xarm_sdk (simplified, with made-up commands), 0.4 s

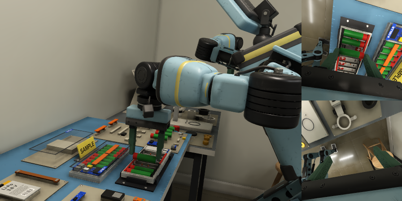R 305 -546 205, 0 0 -100, 0 -100 0, 110. L 362 482 64, 0 0 -100, 99 14 0, 64. Base. Camera 80 1152 341, 38 -91 -18, -91 -40 9
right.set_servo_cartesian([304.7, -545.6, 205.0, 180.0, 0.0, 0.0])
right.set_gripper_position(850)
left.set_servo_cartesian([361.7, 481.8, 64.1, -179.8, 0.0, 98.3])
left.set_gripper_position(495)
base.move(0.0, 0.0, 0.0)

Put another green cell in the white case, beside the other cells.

right.set_servo_cartesian([304.8, -545.7, 204.9, 180.0, 0.0, 0.0])
left.set_servo_cartesian([361.2, 481.5, 57.6, -179.9, 0.0, 98.3])
left.set_gripper_position(456)
base.move(0.1, 0.0, 0.0)
